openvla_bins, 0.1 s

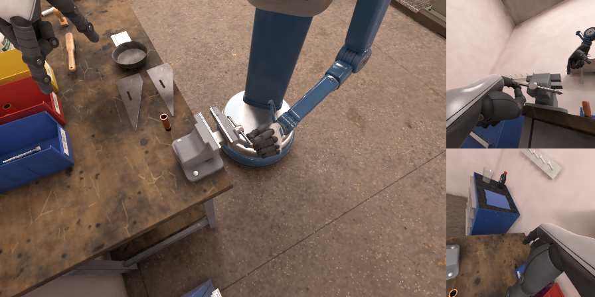R -323 -190 466, -1 48 88, -29 84 -46, 99, tips 21 -16 175, 22 148 176, 9 62 105, -14 56 97, -30 54 87. L 71 -11 827, -92 39 -11, -19 -19 96, 0, tips 47 -111 134, 42 -158 172, 8 -57 91, -14 -53 83, -31 -53 77. Camera 1581, 1 -48 -88

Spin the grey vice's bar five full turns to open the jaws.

129 129 131 128 126 126 166 128 131 128 128 125 128 128 128 128 128 128 127 128 128 128 133 126 129 128 128 128 0 128 128 128 128 128 128 128 128 128 128 128 128 128 128 128
